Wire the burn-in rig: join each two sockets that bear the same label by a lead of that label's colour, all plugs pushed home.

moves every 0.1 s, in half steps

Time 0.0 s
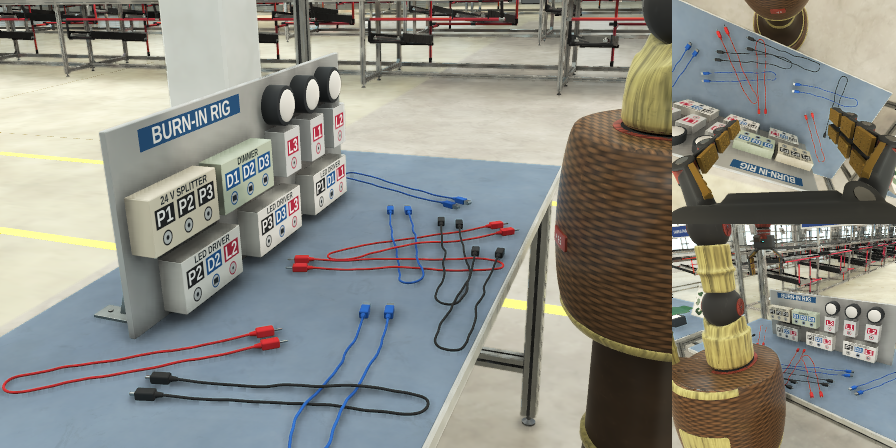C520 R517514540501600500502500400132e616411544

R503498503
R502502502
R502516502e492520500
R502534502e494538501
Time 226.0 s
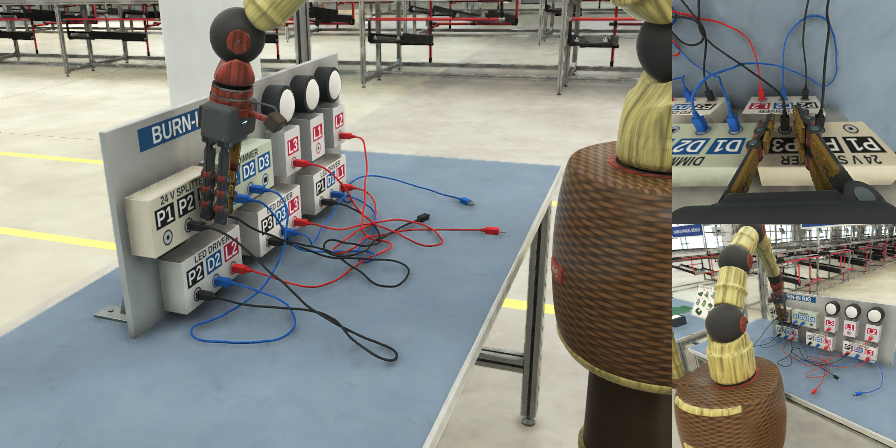C520 R452594539482598508464501407030e551464539

hold
R510484500
R516472502498502500500
R534454514498506500500
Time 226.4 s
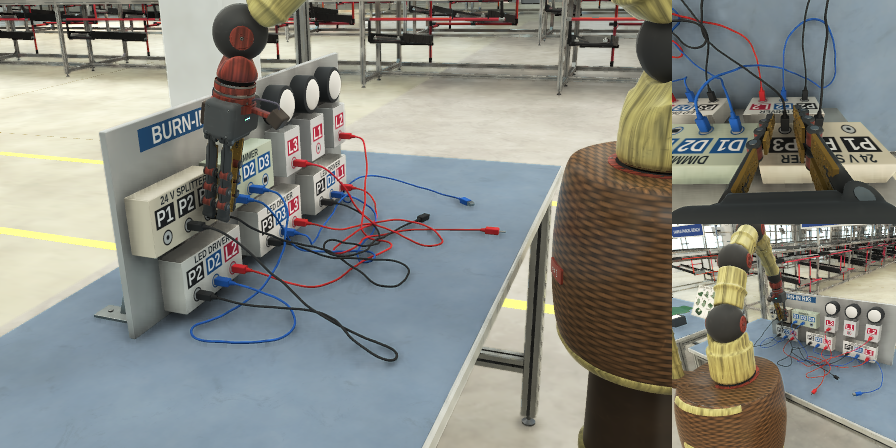C520 R453592538482598508464501407030e553462539

R553448530500512500500
R570448555500520500500
R580456573500526500500
R583468586500532500500
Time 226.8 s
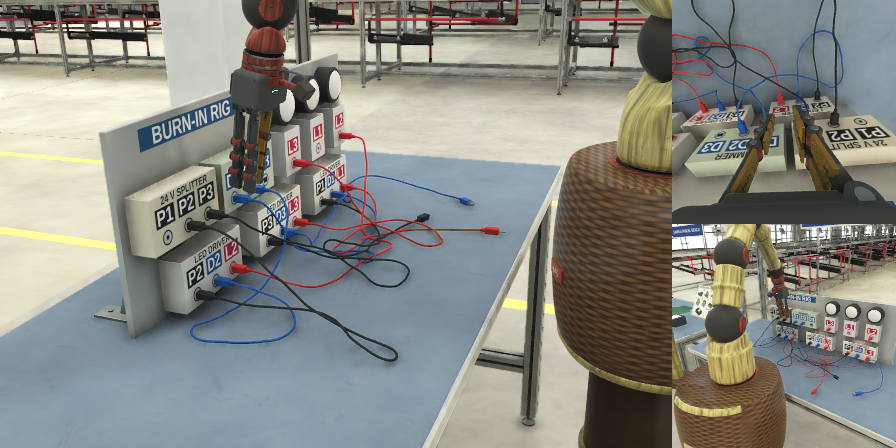C520 R466582548482598510453500412030e564451543

R584480593500536500500
R584498593500542498500
R582510590500546498500
R582524590500550498500
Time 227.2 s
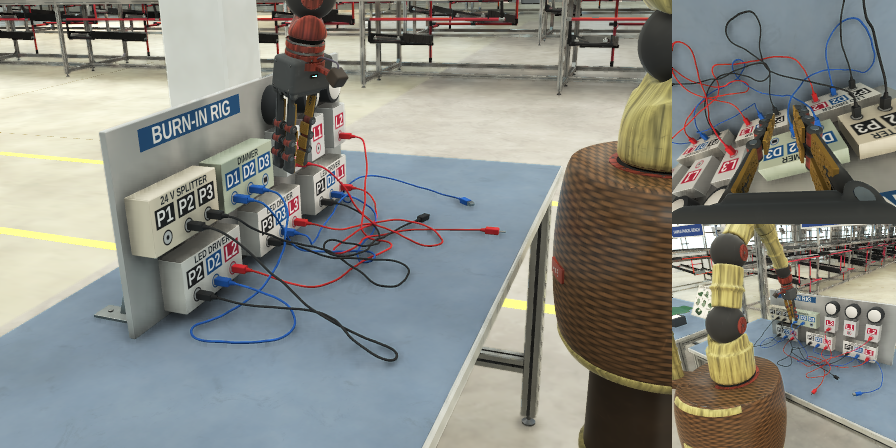C520 R483581566485598514430500429030e574445550

R583532588500552500500
R581538588500554500500
R581540586500554500500
R581542586500556500500
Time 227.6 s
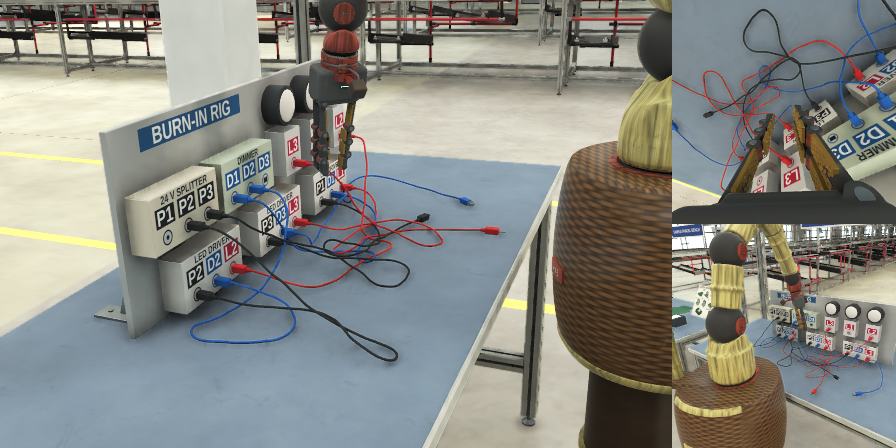C520 R499588583491598518409499459030e577445557

R581542586502556498500
R579540585502554498500
R579538585502554500500
R581540586502556500500
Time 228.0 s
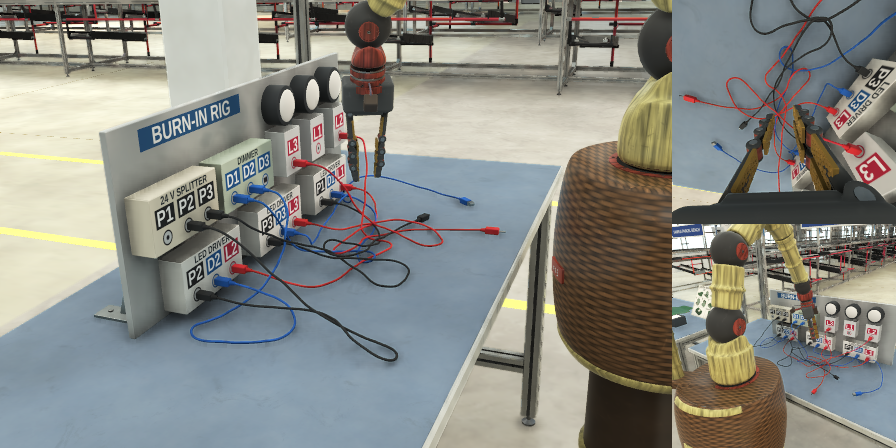C520 R515597601498598520400499497030e578447565

R582540584502556500500
R579540585500554500500
R580540584500554500500
R575540578502552498500
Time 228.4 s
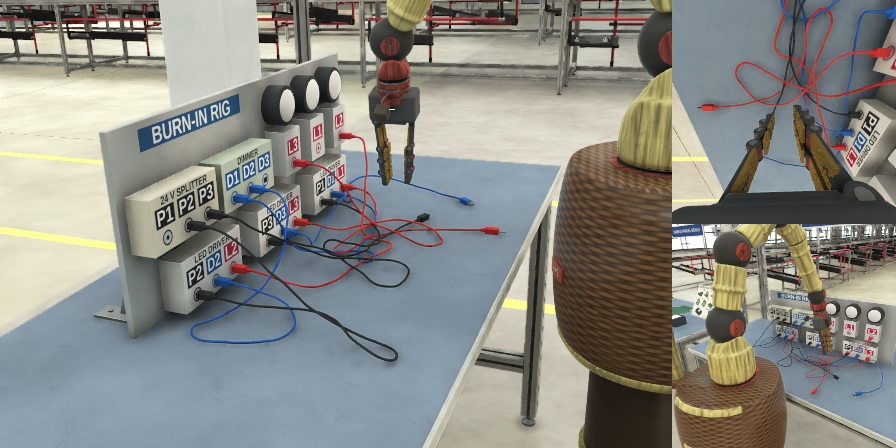C520 R531606618506598518406499535030e580451576

R570540571502546498500
R555540557502538498500
R544538543502530500500
R527532527502518500500
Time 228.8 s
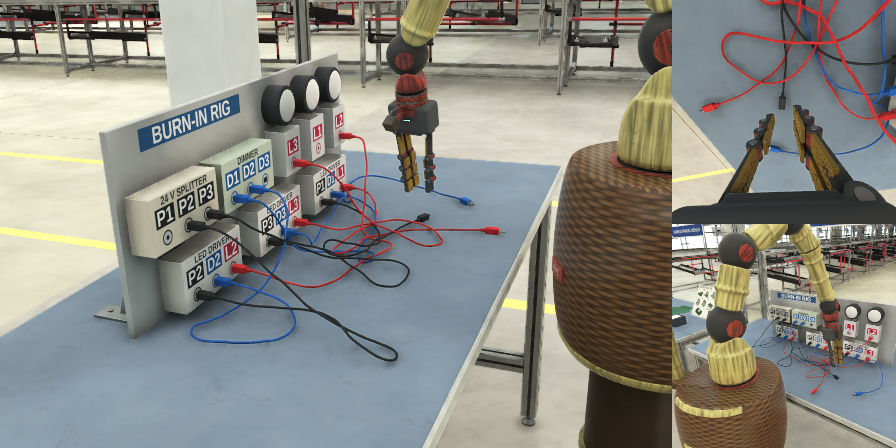C520 R542614629511598516419500558030e579457586

R513522513502508500500
R506514501
R502506498
hold
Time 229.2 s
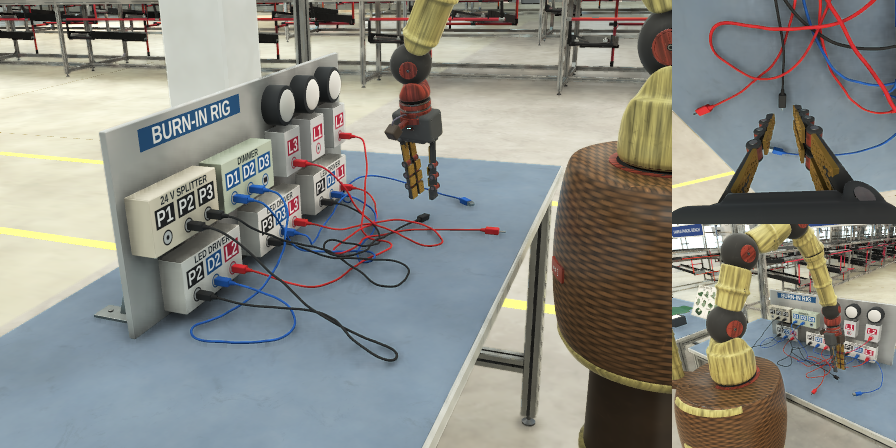C520 R544619632512598516422499563030e578460589

hold
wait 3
R501496496
R501496494
hold
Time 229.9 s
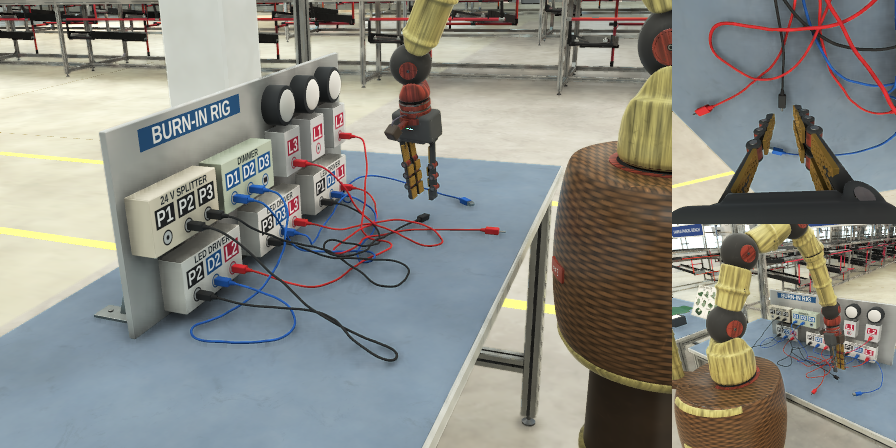C520 R544619632512598516422499563030e578460588

hold
hold
R496508491500506500500
R488520481500510498500
R485534474500512498500
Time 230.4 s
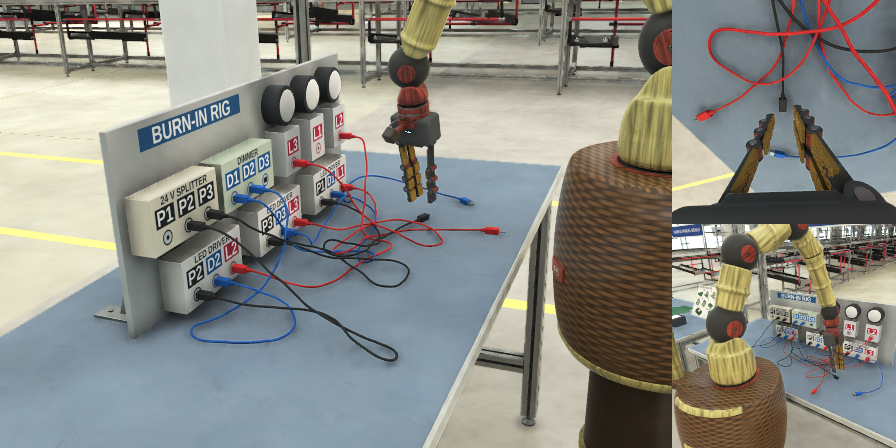C520 R543621630513598516424499565030e576462588

R487540477500510498500
R495538485500508500500
R499530494
R502518498500500502500
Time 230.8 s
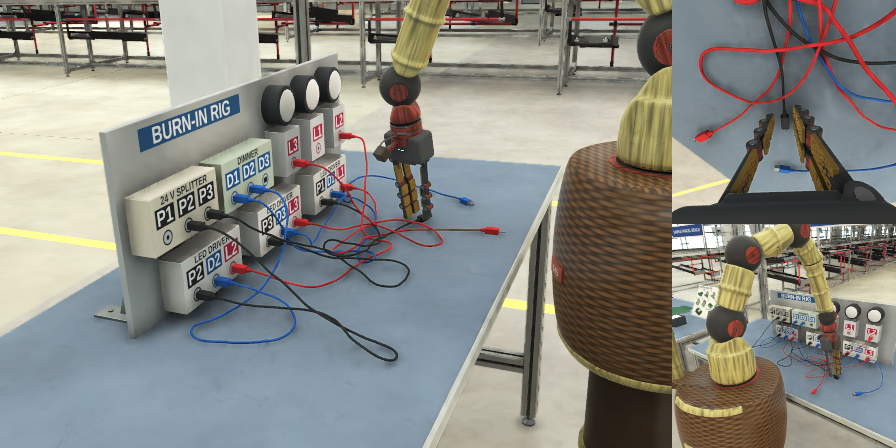C520 R541629627515598515428500570030e571468589

R502512498
hold
hold
hold
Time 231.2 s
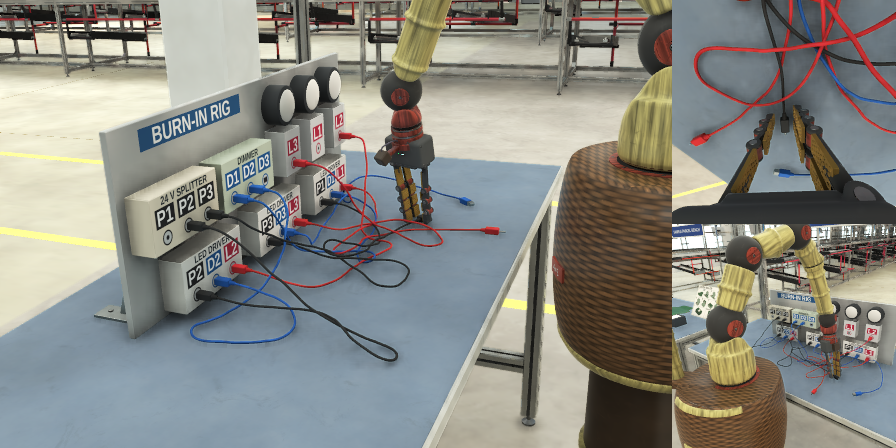C520 R541631627514598515428500569030e571469590

R502500498500500500470
hold
hold
hold
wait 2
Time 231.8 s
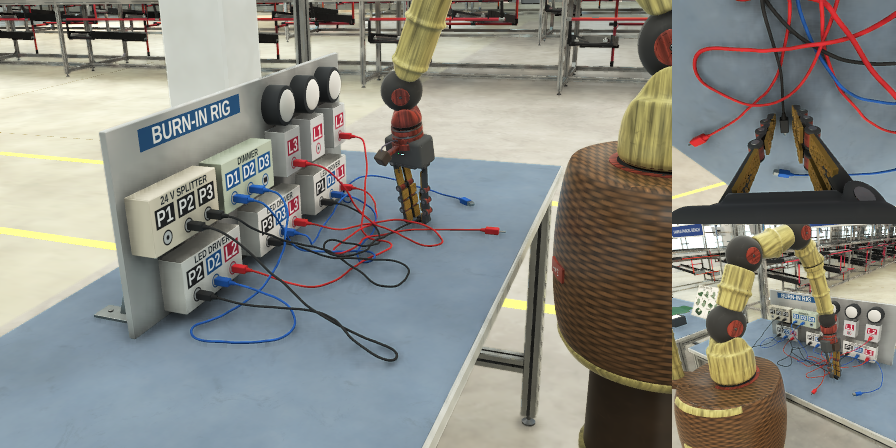C520 R541631628514598515428499569023e571469590

hold
hold
R503498497
hold
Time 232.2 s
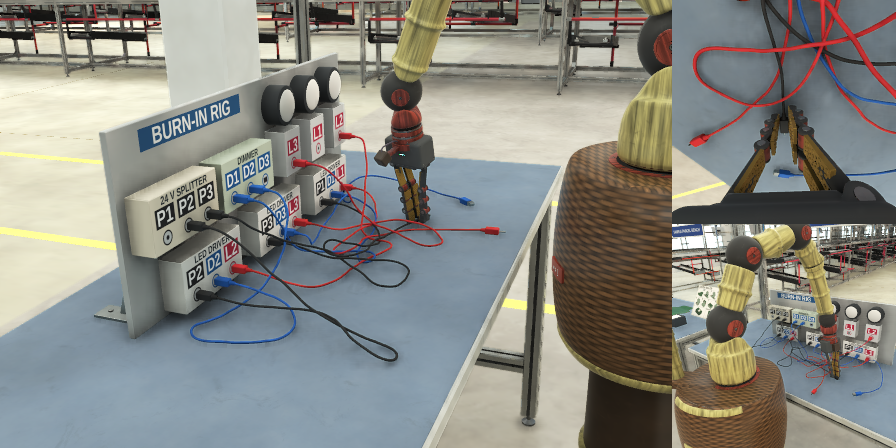C520 R541631628514598515428500569014e571469590

hold
hold
R510474494
R523452491
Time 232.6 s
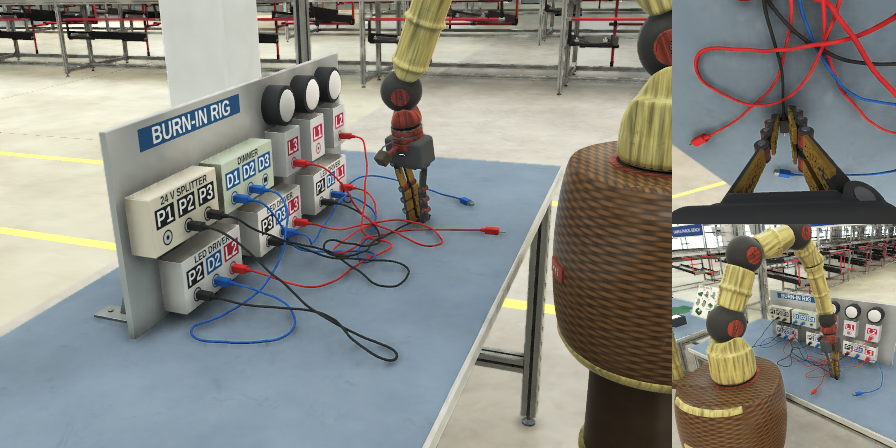C520 R542630627515598515428500569014e571469589

R549448482
R579468469
R593486451500498498500
R590496436500494498500e532476474
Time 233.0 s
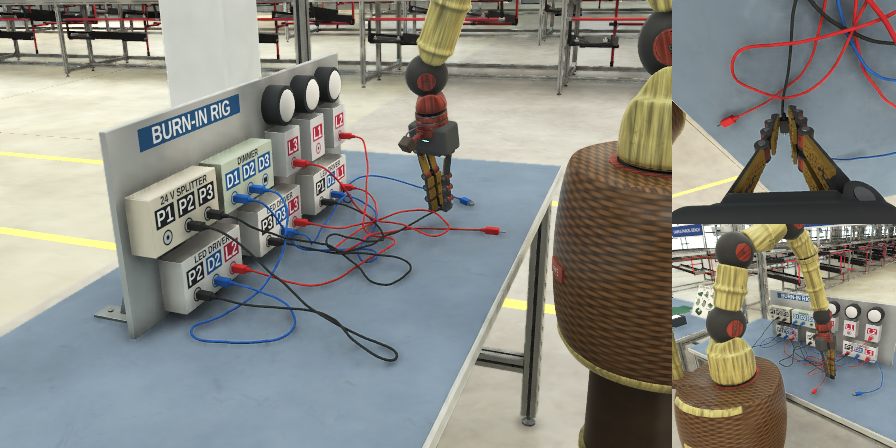C520 R555623621514598515428499569014e581460585

R573498414500490498500e523478460
R554498397498486500500e516480446
R540496386498482500500e515486436
R531494382498480500500
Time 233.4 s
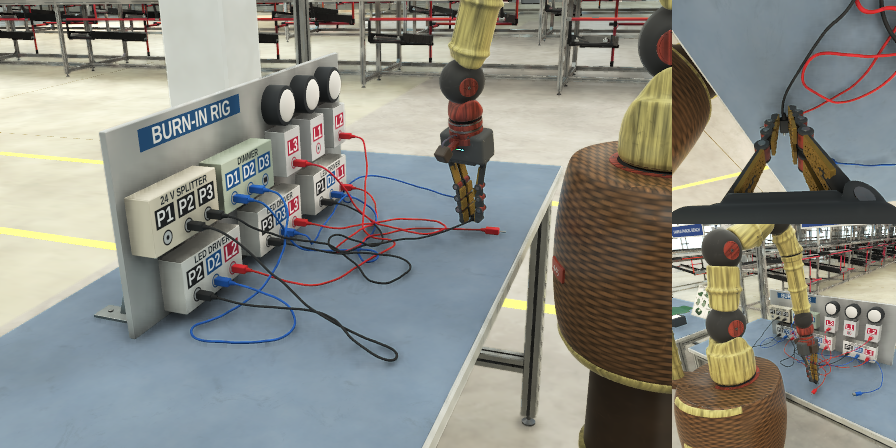C520 R566623605513598517422499563014e586456574

R519490381498478500500
R504488382498472500500
R485484384498464500500
R466480388496458499500
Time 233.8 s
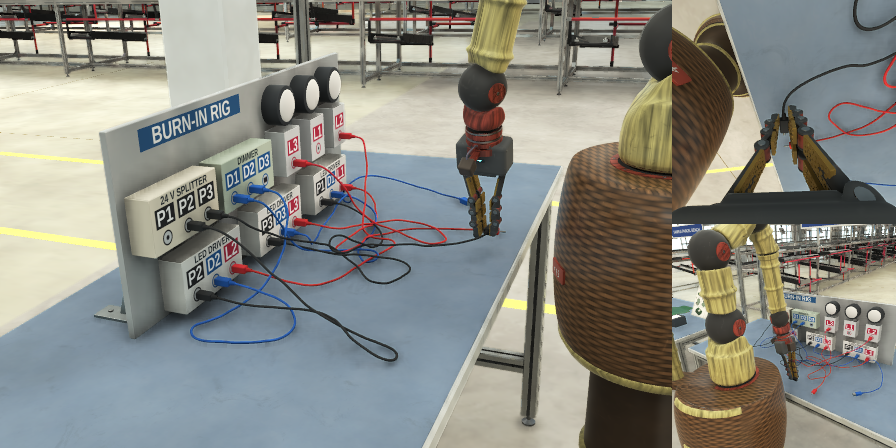C520 R568621578509597520411499545014e591453557

R455476389496454499500e482480434
R448476392496454499500
R448476392496452499500
R448476392496452499500
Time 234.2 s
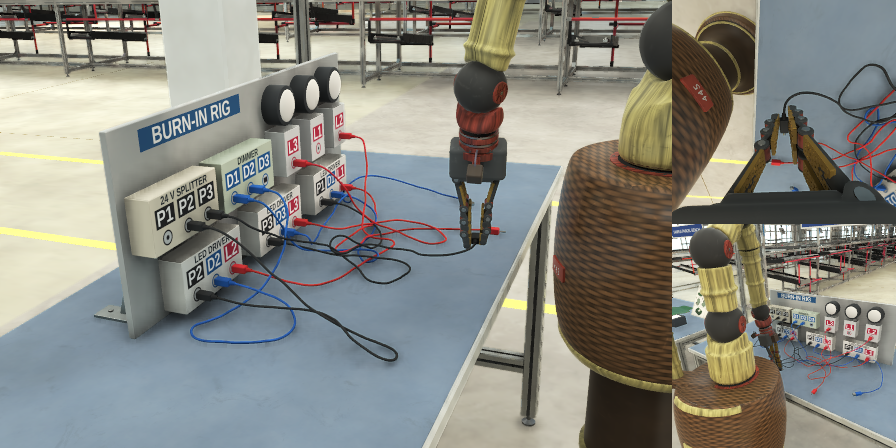C520 R559616556503597522401500514014e589449543

R443472397496454501500
R433470405496456501500
R420468416496456499500
R410464426498458500500
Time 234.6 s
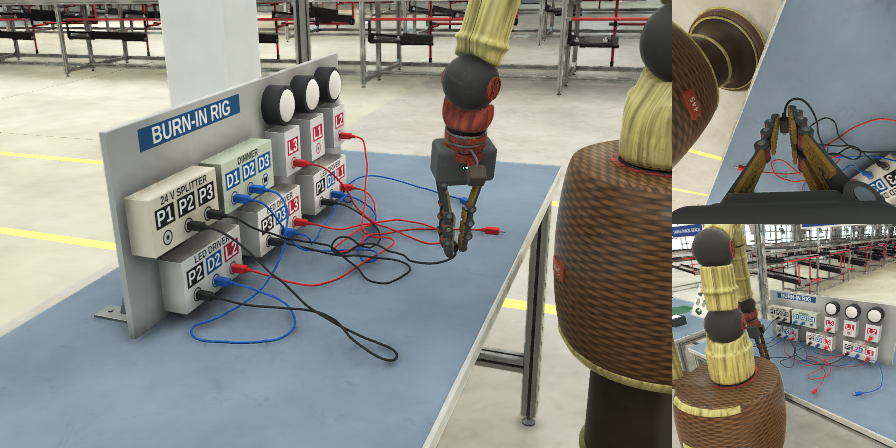C520 R546611537497598521402500482014e587447533

R404462435498460500500
R401460439498462502500
R405462442498462500500
R405460440500462500500
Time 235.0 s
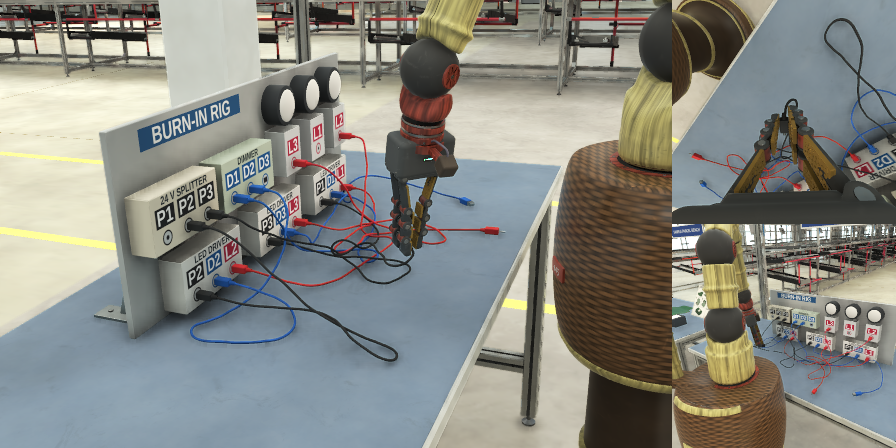C520 R526604524492598519410501456014e582446528

R405460440500462502500
R405460442500462502500
R403464447498464502500
R398466454498464502500
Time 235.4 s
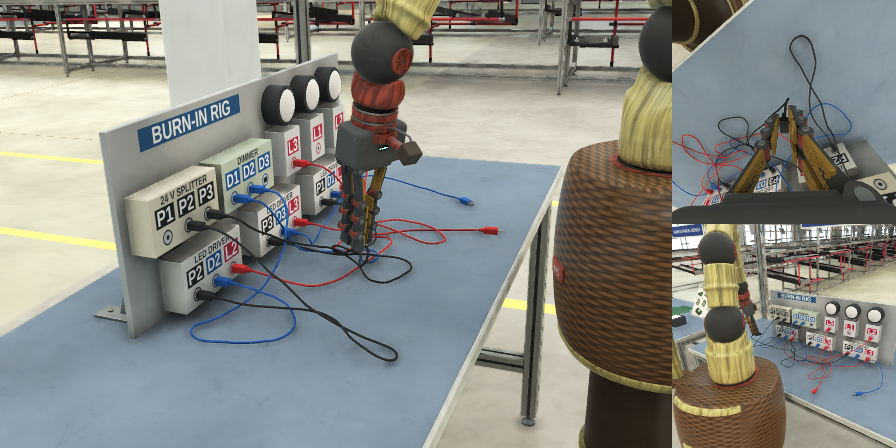C520 R506597512487598516425501434014e577447524

R391472465500464502500
R388476477500464502500
R387480485500464502500
R385480491500466502500
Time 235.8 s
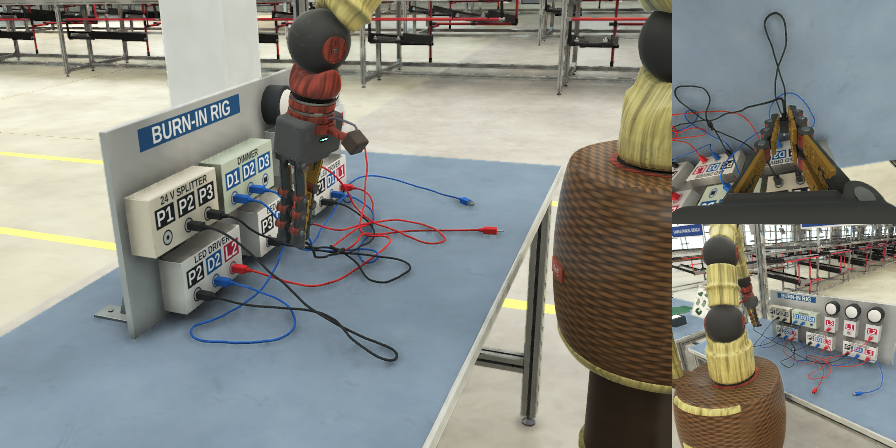C520 R482592506484598512444501417014e567453522

R384482494500468502500
R385486499500470502500
R397494510500478502500
R411502521500488502500
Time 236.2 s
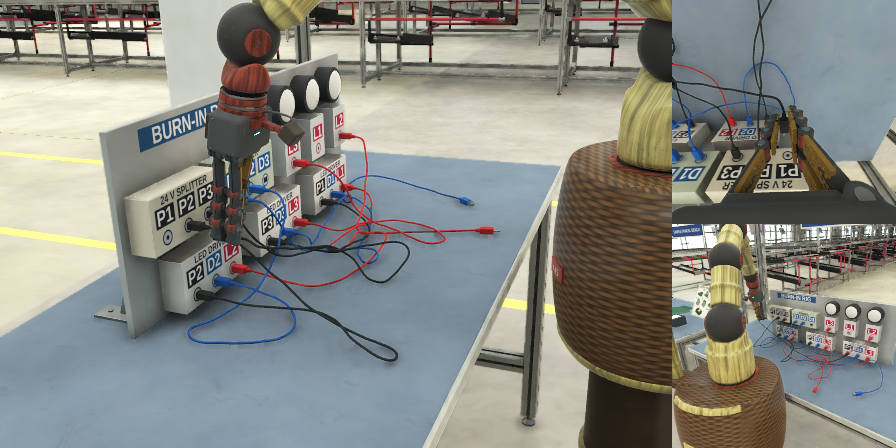C520 R459590505483598509462501408014e555462523

R435512524
R459518519
R478514514
R488502508
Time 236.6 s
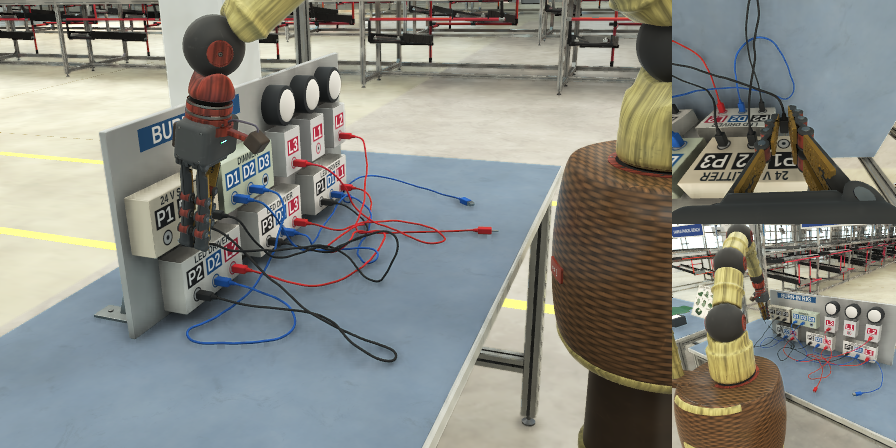C520 R448594509482598508463501407014e548469524

R493496505
R495496505
R497498505
R497496503
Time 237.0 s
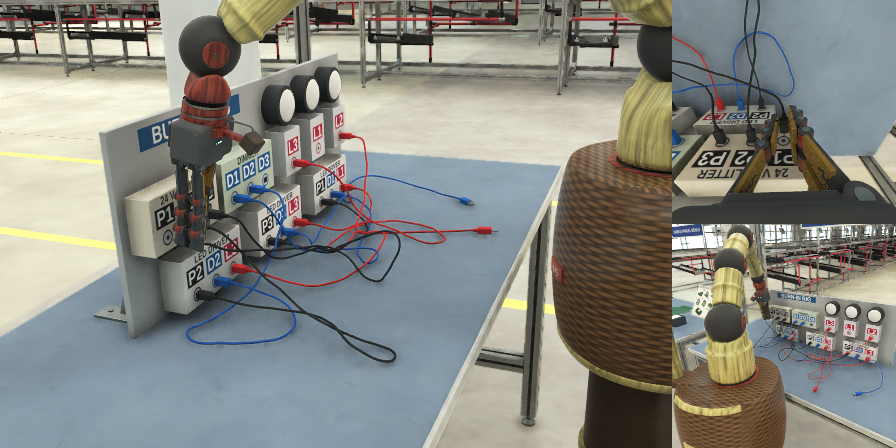C520 R446594509482598508463501407014e547471525

hold
hold
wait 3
R503496505
hold
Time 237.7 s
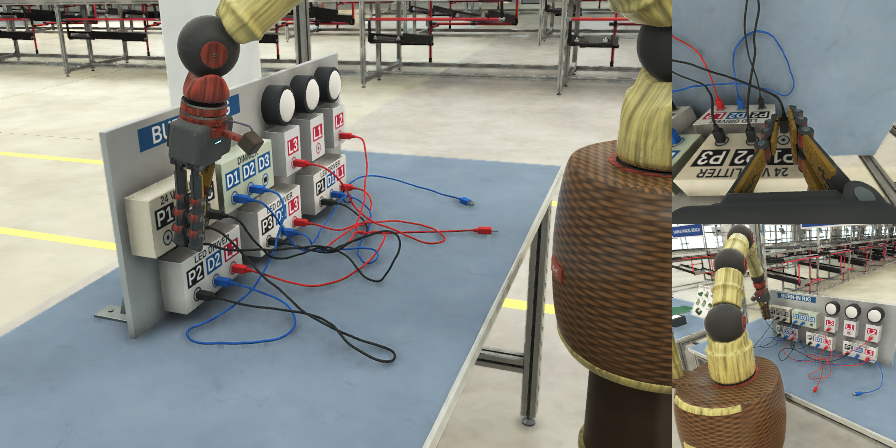C520 R446594510482598508463501407014e547471525

hold
hold
hold
R501496504
R499496506498500502500
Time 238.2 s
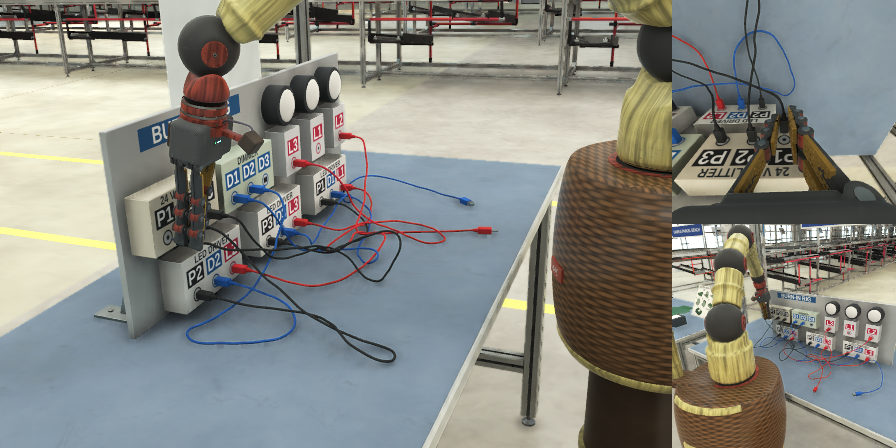C520 R446594510481598508463501407014e547471525

R498494508
R498494508
R496494507500500502500
R492496506
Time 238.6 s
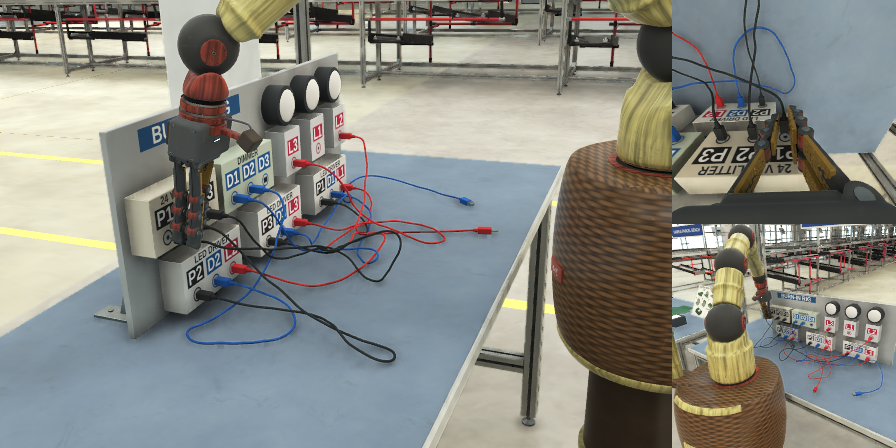C520 R445594511480598507463499407014e547470526

R490496506
R490496506
R490496508
R488496510
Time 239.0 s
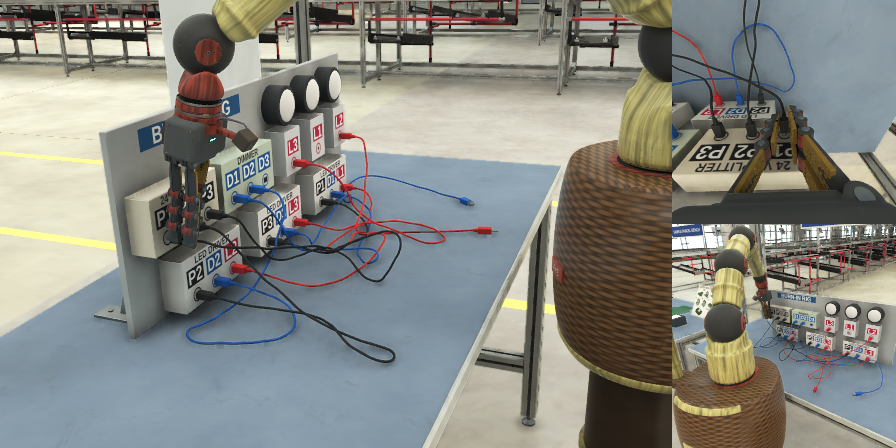C520 R443594511481598507464499407014e546472526

R485496511502502502500
R483496511501502504500
R483496513
R483494513
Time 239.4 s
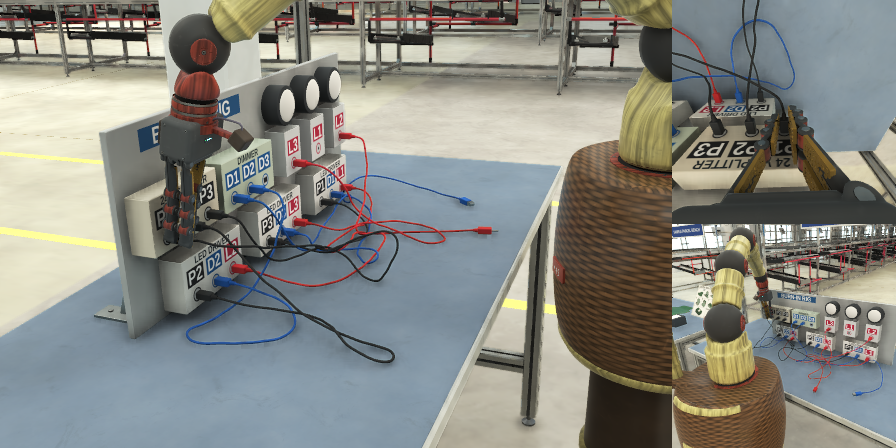C520 R442594512481598507464499407014e545473527

R478494514503502507500
R474494515
R472494516
R472492516502500509500
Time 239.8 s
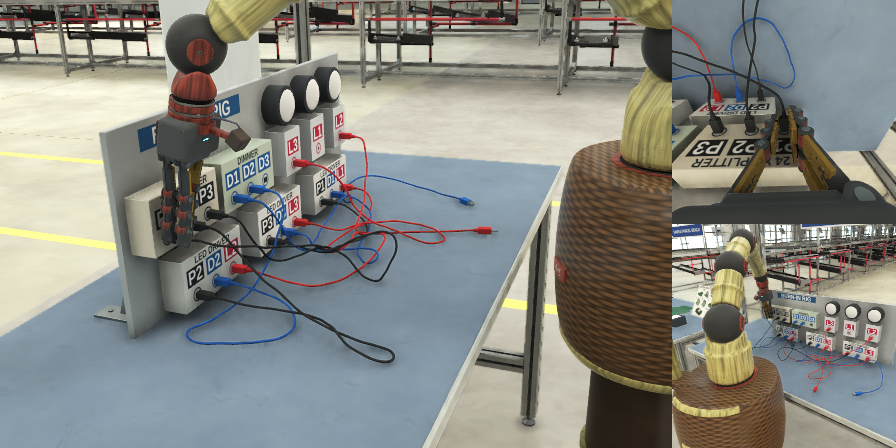C520 R441594512481598507463500407014e544475527

R467492517
R499498504500500500500
hold
hold
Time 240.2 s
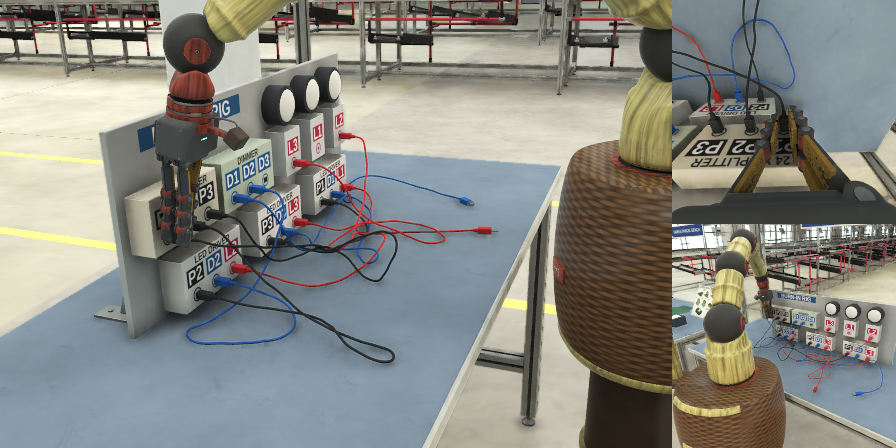C520 R441594512482598507463500407014e544475527

hold
R499498506
hold
R499498506502500502516
hold
R501498504
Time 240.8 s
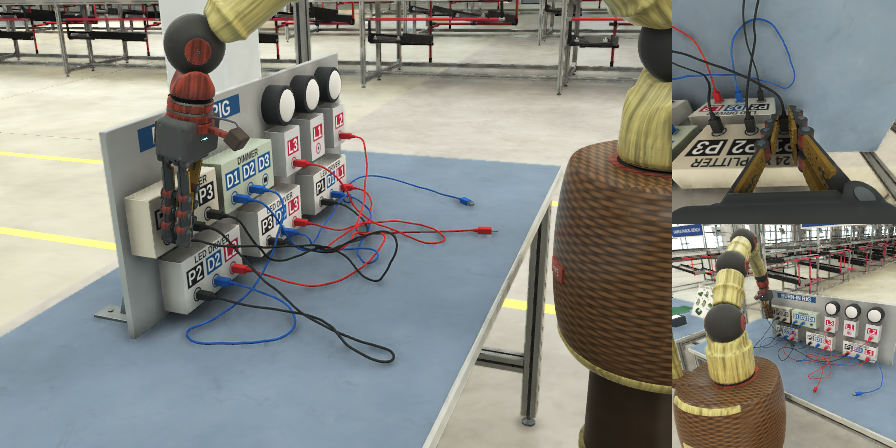C520 R441594512482598507463500407015e544474527

hold
R504498501
hold
hold
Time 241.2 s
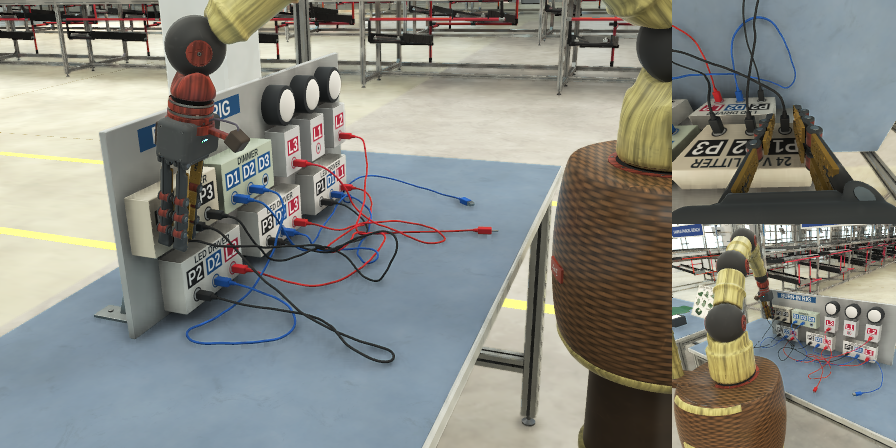C520 R441594512481598507463500407030e545474527

R506494501
R506492501
R512482501
R520468500498504500500
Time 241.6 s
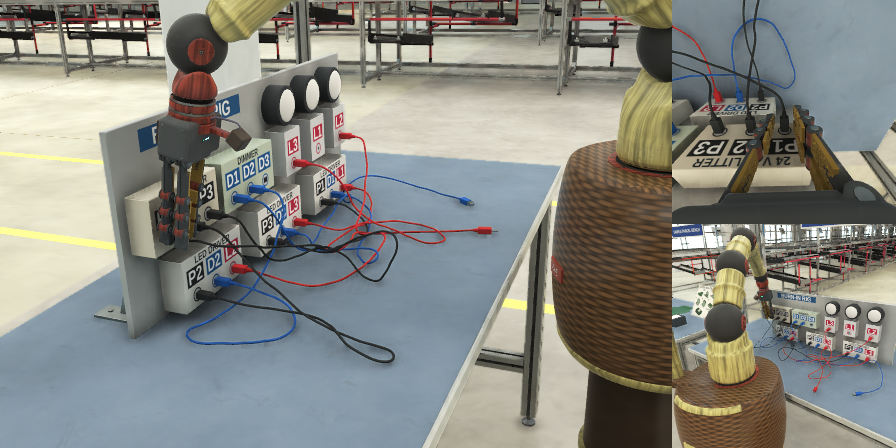C520 R442593512481598507463500407030e545472526

R537448510498512500500
R554436523500524500500
R574436543500538500500
R587444559500550500500
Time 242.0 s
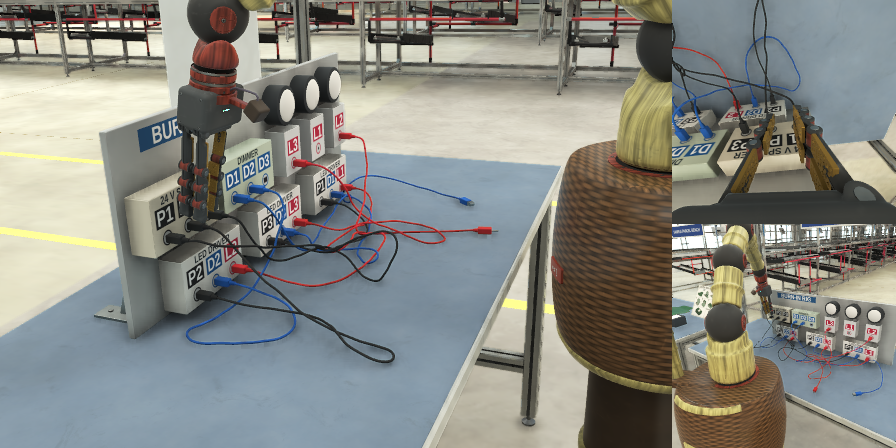C520 R452582516482598510449499414030e555461528

R595460571500558500500
R596474575500562500500
R597492577500564498500
R597502577500564498500
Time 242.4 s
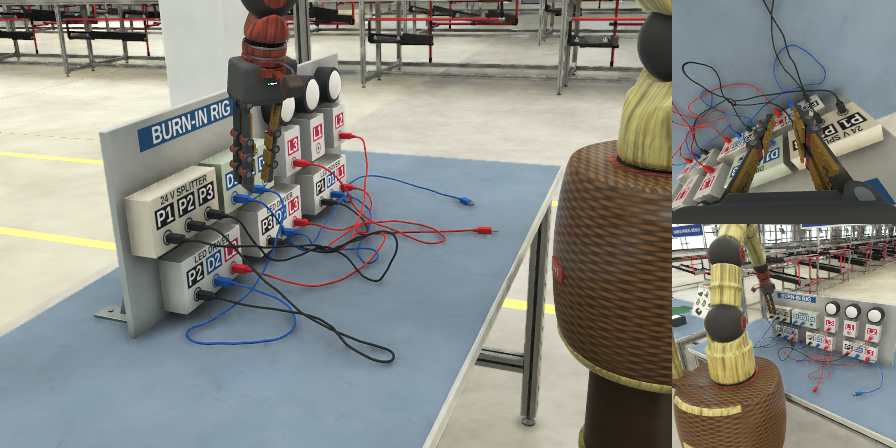C520 R471577530486598516419498442030e567450534

R599514578500564498500
R599518578500564498500
R599520578498564498500
R599520578500564498500
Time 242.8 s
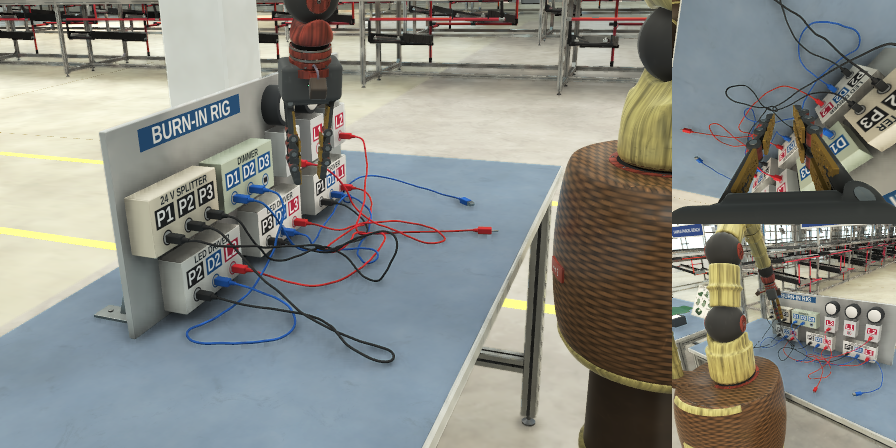C520 R491580545495598519401498483030e575444540

R597518577500564500500
R598520575500562498500
R598518575500562498500
R598520575500562498500
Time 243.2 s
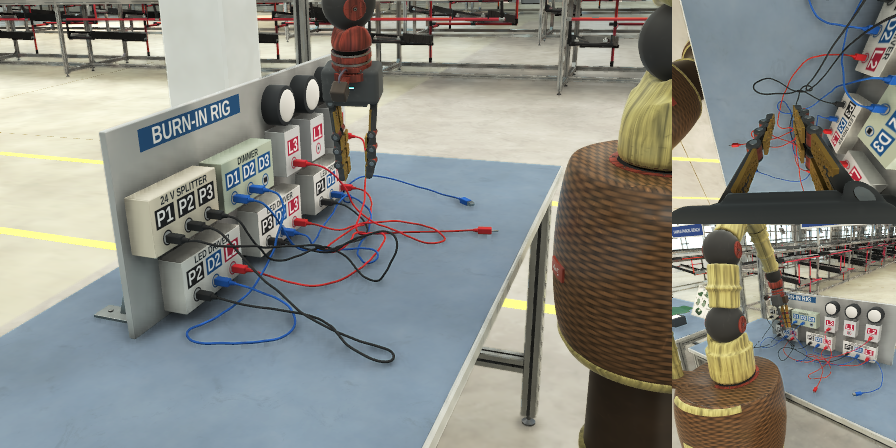C520 R510584560504598519404499527030e582442546

R598518575500564500500
R600520576500564500500
R598518575500562498500
R598518575500562498500
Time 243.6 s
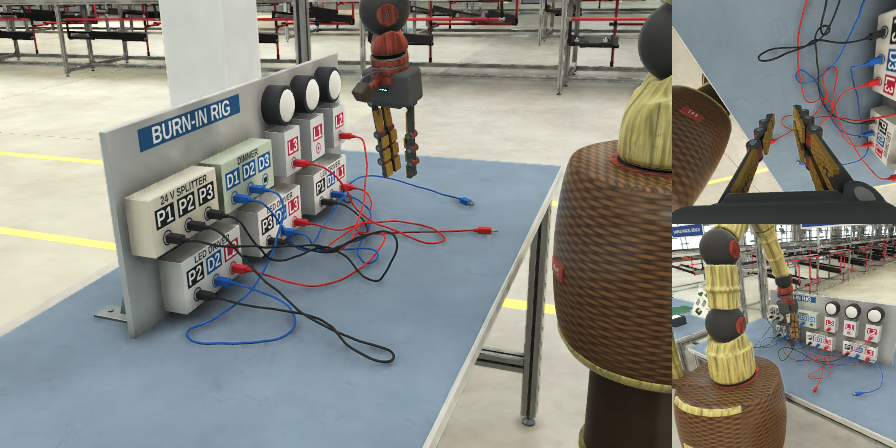C520 R530589575512598515425499566030e588440553

R596520575500562498500
R598524573500562498500
R597530571500560498500
R593538570502560498500
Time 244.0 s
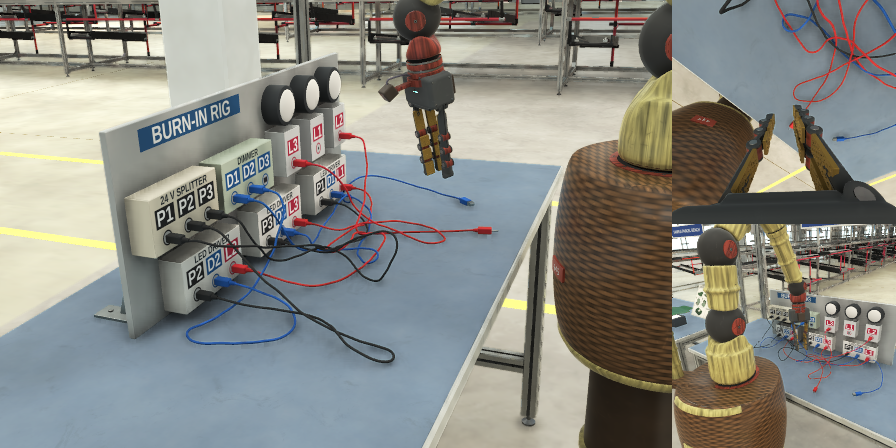C520 R550594590518598508460500592030e593440562

R589548567502558498500
R584558564502554498500
R573564557500548500500
R563564549502540500500e483536568
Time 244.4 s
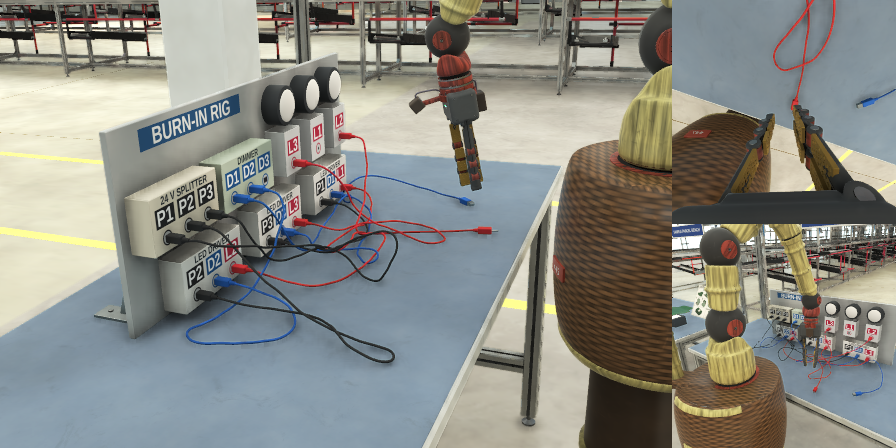C520 R566605603520598500498501600030e593445575

R551560538502530498500e481536559
R537552525502522498500e481536549
R522540513502512500500e482530533
R509524506502506500500
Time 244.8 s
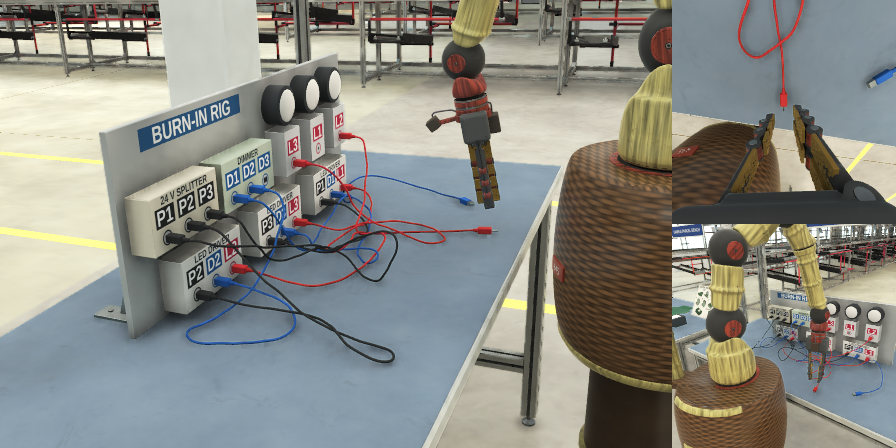C520 R574617609520598497515500599030e590452585

R504512501
R500506500
hold
hold
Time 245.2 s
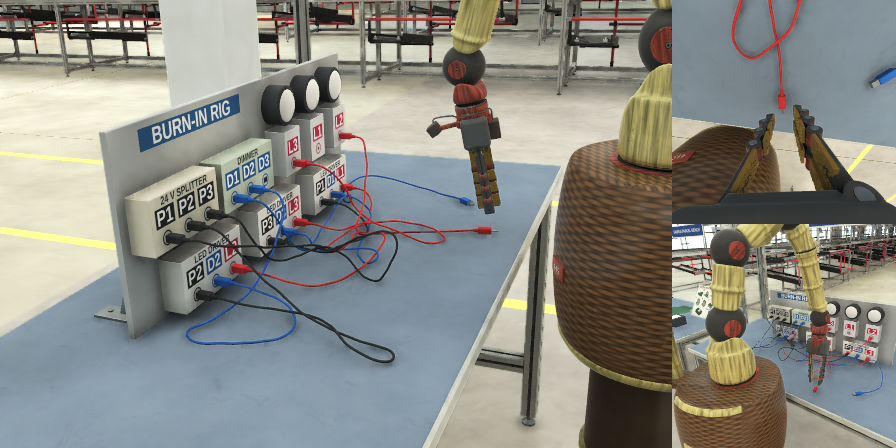C520 R574619609520598497516500599030e589453587

R502496498
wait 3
R501498496
hold
R501498496
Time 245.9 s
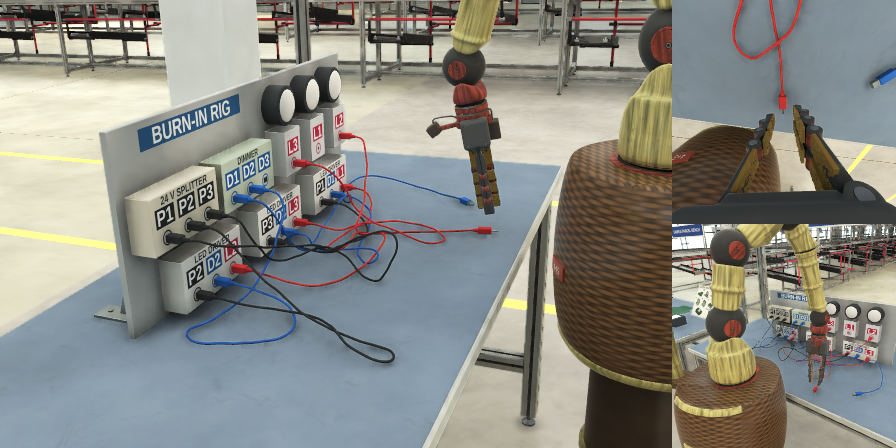C520 R574619609520598497516500599030e589453586

hold
hold
R500498498
R492506498
R482518500500502500500
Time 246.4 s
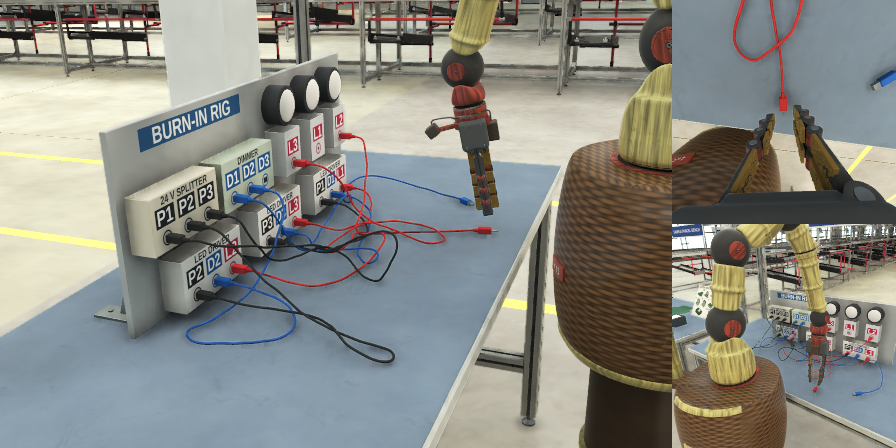C520 R573620609520598497516500599030e588454587

R477532501
R477538501500502500500
R488536499
R497528497
